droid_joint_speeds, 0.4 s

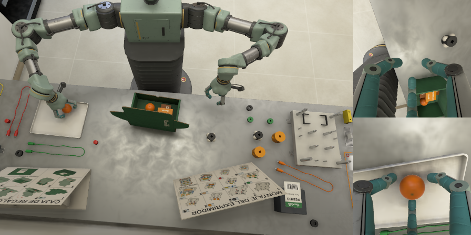R joints 103 76 -111 101 121 -97 10, 423 -479 30, 0 0 -100, 72 69 0, 68, tips 0 -42 146, 36 21 146, -36 21 146. L joints 116 64 -101 123 134 -108 -72, 416 310 160, 14 -1 -99, 96 26 13, 44, tips 0 30 147, 26 -15 147, -26 -15 147. Torso joints 330. Base. Camera 830 87 1149, -30 2 -95, 1 100 2

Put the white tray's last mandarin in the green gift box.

[0.00, 0.00, 0.00, 0.00, 0.00, 0.00, 0.00, 0.63, 0.000, 0.017, 0.000, -0.013, -0.006, 0.000, 0.013, -0.006, 0.000, 0.00, 0.00, 0.00, 0.00, 0.00, 0.00, 0.00, 0.69, 0.000, 0.000, 0.000, 0.000, 0.000, 0.000, 0.000, 0.000, 0.000, 0.000, 0.000, 0.000, 0.000]
